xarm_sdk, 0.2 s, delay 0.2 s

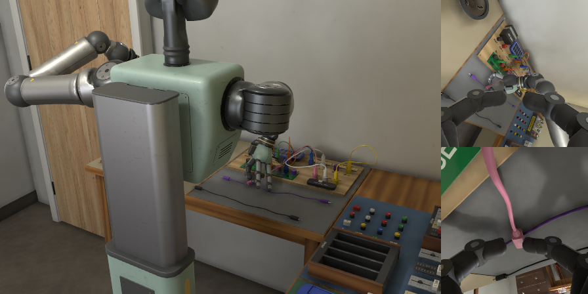R 538 59 7, -43 20 -88, -57 -81 9, 16, tips 0 -18 129, 23 103 129, 0 16 131, -23 98 133. L 448 338 371, 70 -39 -60, 39 -49 78, 16, tips 0 18 129, 23 -103 129, 0 -16 131, -23 -103 129. Base. Camera -861 -698 849, 77 49 -40, 53 -85 -3
right.set_servo_cartesian([537.7, 59.4, 7.0, 173.9, 27.9, -37.9])
right.set_gripper_position(107)
right.move_thumb(0.0, -17.7, 129.2)
right.move_index(23.0, 102.6, 129.2)
right.move_middle(0.0, 15.9, 130.5)
right.move_ring(-23.0, 97.7, 133.4)
left.set_servo_cartesian([448.1, 337.6, 370.7, 127.8, -11.0, 52.4])
left.set_gripper_position(109)
left.move_thumb(0.0, 17.9, 129.0)
left.move_index(23.0, -102.9, 128.9)
left.move_middle(0.0, -16.1, 130.6)
left.move_ring(-23.0, -102.7, 129.1)
base.move(0.0, 0.0, 0.0)

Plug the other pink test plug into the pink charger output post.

right.set_servo_cartesian([536.8, 58.0, -2.7, 173.9, 27.9, -37.9])
right.set_gripper_position(106)
right.move_thumb(0.0, -18.2, 128.8)
right.move_index(23.0, 101.9, 129.5)
right.move_middle(0.0, 16.1, 130.8)
right.move_ring(-23.0, 101.9, 129.4)
left.set_servo_cartesian([448.2, 337.4, 370.7, 127.9, -11.0, 52.4])
left.move_thumb(0.0, 17.6, 129.4)
left.move_index(23.0, -102.9, 129.1)
left.move_middle(0.0, -16.8, 130.3)
left.move_ring(-23.0, -102.4, 129.4)
